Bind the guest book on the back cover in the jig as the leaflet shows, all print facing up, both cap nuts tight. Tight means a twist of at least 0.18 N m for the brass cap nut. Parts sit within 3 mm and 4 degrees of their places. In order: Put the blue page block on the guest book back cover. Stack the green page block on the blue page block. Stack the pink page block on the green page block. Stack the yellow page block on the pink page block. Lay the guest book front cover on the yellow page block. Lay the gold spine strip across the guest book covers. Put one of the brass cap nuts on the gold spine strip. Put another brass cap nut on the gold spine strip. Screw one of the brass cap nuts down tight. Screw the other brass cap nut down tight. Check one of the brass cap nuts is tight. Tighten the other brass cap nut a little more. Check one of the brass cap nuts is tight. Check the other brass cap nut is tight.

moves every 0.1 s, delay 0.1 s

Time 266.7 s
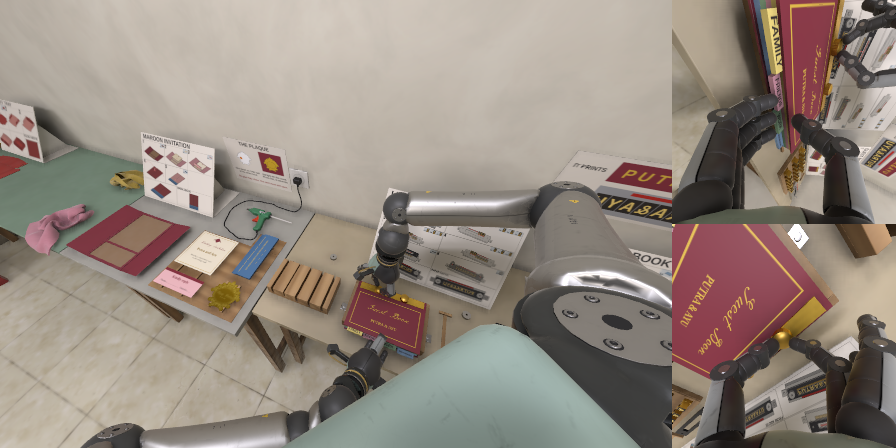C546 R539667343500600500462500592010t500486643i523587641m500513645r477587640e606572329 L533672303549558565534418547016t500518644i523484647m500484647r477484646e420626246 E474546

Rt500497501i500507495r500507496
Ri500505496m500503501r500505496
R500499499t500497502i500505496r500504497
Rr500503497
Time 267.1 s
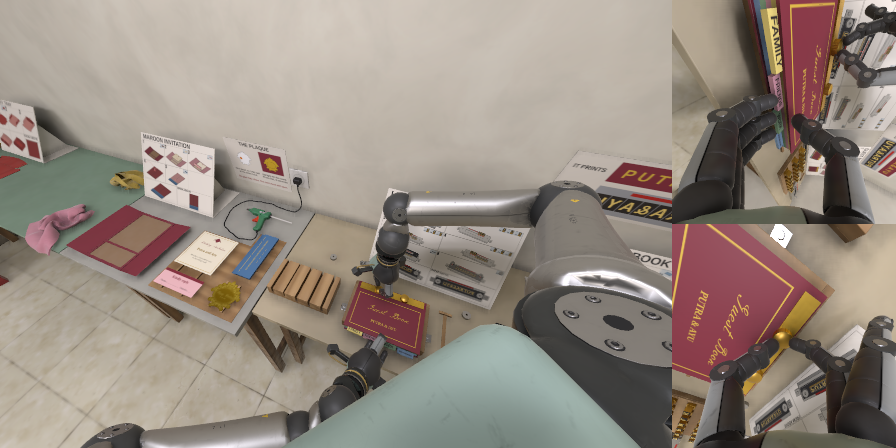C546 R539667343500600500471500596010t500485643i523594636m500513645r477597634e606572329 L533672303549558565534418547016t500518644i523484647m500484647r477484646e420626246 E474546

Rr500505496
hold
R500499499i500502498
hold
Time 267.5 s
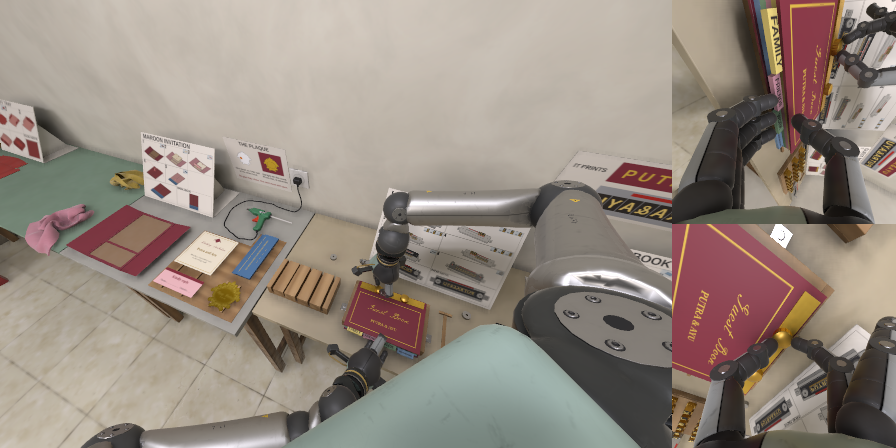C546 R539667343500600500471500596014t500484644i523600632m500516646r477599632e606572329 L533672303549558565534418547016t500518644i523484647m500484647r477484646e420626246 E474546

hold
Rr500501499
Ri500503497
R499501498500498500500t500499500i500504497
R499503498500493500500t500496500m500503501r500502498
